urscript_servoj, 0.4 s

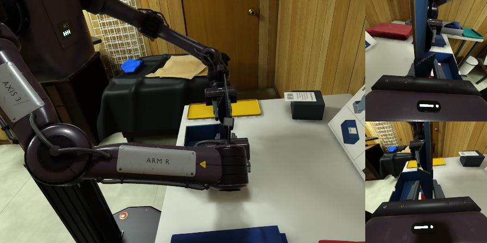R joints 34 30 -44 57 -66 31 1, 512 -66 953, 4 95 -31, 100 -5 -1, 32. L joints 46 37 -74 63 -40 46 21, 513 54 954, 1 -95 -30, -100 -1 1, 33. Torso joints 884. Base. Camera 486 -655 1405, -13 83 -54, 99 6 -15
servoj([0.6013, 0.5262, -0.7721, 0.9907, -1.1537, 0.5386, 0.0145]) # right
rq_move(180) # right
servoj([0.8024, 0.6394, -1.2896, 1.1022, -0.6997, 0.7960, 0.3666]) # left
rq_move(179) # left
set_torso([0.884])
set_base([0.000, 0.000, 0.0000])

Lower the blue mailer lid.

servoj([0.5910, 0.5228, -0.7628, 0.9997, -1.1419, 0.5262, 0.0246]) # right
rq_move(221) # right
servoj([0.7962, 0.6383, -1.2823, 1.1085, -0.6937, 0.7804, 0.3729]) # left
rq_move(202) # left
set_base([0.000, 0.000, 0.0001])
